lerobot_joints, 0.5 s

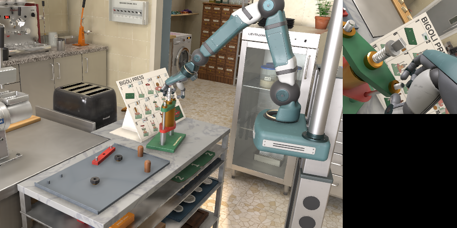R joints 10 11 126 5 -16, 541 -77 196, 1 -17 -98, 100 6 0, 20, tips 17 23 106, 17 71 108, 6 43 75. Torso joints 708. Base. Camera 110 1444 670, 26 -91 -33, -95 -29 6
{"j1.pos": 9.7, "j2.pos": 11.1, "j3.pos": 125.7, "j4.pos": 5.2, "j5.pos": -16.3, "grip.pos": 21, "thumb_x.pos": 16.6, "thumb_y.pos": 22.6, "thumb_z.pos": 106.2, "index_x.pos": 16.7, "index_y.pos": 71.2, "index_z.pos": 107.8, "middle_x.pos": 6.4, "middle_y.pos": 43.4, "middle_z.pos": 75.0, "t1.pos": 708.1, "forward.pos": 0.0, "left.pos": 0.0, "turn_left.pos": 0.0}

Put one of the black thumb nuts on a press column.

{"j1.pos": 9.7, "j2.pos": 9.8, "j3.pos": 125.1, "j4.pos": 7.1, "j5.pos": -16.3, "grip.pos": 23, "thumb_x.pos": 17.6, "thumb_y.pos": 20.5, "thumb_z.pos": 110.2, "index_x.pos": 15.7, "index_y.pos": 74.2, "index_z.pos": 113.8, "middle_x.pos": 6.4, "middle_y.pos": 43.4, "middle_z.pos": 74.0, "t1.pos": 708.1, "forward.pos": 0.0, "left.pos": 0.0, "turn_left.pos": 0.0}
